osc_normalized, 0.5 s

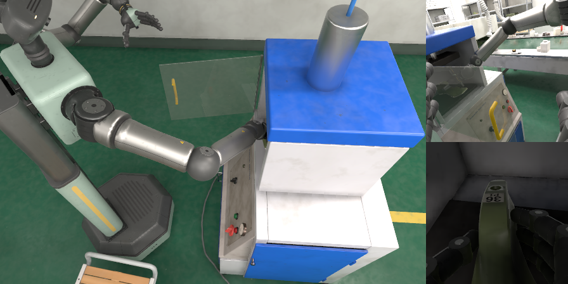R 716 -574 930, 77 -43 -46, -50 -87 -3, 36, tips 0 -26 144, 23 23 146, 0 28 147, -23 33 146. L 433 68 1233, -18 -98 -7, -94 19 -27, 126, tips 0 76 145, 23 -74 147, 0 -74 147, -23 -74 147. Camera -10 -895 1971, 35 43 -83, 75 -66 -2

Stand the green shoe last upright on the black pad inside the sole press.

[0.149, -0.077, -0.089, 0.000, 0.000, 0.000, 0.66, 0.000, 0.000, 0.000, 0.000, 0.000, 0.000, 0.000, 0.000, 0.000, 0.000, 0.000, 0.000, 0.000, 0.000, 0.000, 0.000, 0.000, 0.000, -1.00, 0.000, 0.000, 0.000, 0.000, 0.000, 0.000, 0.000, 0.000, 0.000, 0.000, 0.000, 0.000]
